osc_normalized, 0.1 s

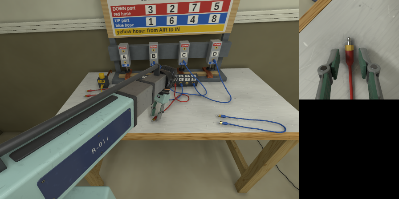R 562 -234 28, -32 28 -91, 66 75 0, 32. Base. Camera 27 -236 563, 78 4 -62, 2 -100 -5

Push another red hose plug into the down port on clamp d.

[-0.002, 0.002, -0.009, 0.000, 0.000, 0.000, 0.33, 0.000, 0.000, 0.000]
